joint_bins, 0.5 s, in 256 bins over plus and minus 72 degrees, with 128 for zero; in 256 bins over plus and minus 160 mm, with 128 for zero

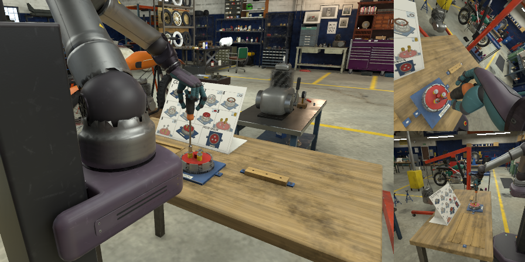R joints -77 46 -59 97 2 55 89, 494 185 243, 0 1 -100, 47 -88 -1, 37, tips 15 21 124, 24 73 125, 7 73 125, -10 40 66, -21 40 60. Torso joints 797. Base. Camera -222 -419 489, 73 59 -34, 63 -78 0

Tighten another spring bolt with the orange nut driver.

157 97 160 151 110 75 61 98 128 128 128 128 128 128 128 128 128 128 128 128 128 128 128 128 128 128 128
